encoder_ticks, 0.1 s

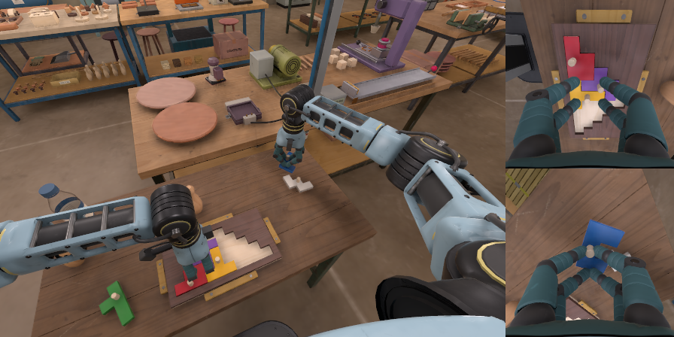R joints 61 46 -62 75 -111 90 -31, 552 -321 78, 1 0 -100, -58 -82 0, 6, tips 18 -10 130, 19 12 130, -19 5 128, -19 -6 128. L joints 76 25 -96 115 -107 84 93, 345 21 72, 0 0 -100, 100 3 0, 26, tips 19 21 131, 19 -21 131, -19 -22 131, -19 21 131. Torso joints 575. Base. Camera 127 -31 605, 61 -24 -75, -37 -93 0
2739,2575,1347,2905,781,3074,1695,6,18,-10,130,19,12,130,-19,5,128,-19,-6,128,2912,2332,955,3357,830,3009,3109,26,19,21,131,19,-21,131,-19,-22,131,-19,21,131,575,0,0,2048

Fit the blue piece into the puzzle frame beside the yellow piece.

2709,2630,1325,3079,803,3077,1525,0,18,4,123,19,-11,118,-19,-13,118,-19,12,118,2932,2504,932,3453,829,2979,3033,27,19,21,131,19,-22,131,-19,-22,131,-19,21,131,575,0,0,2048
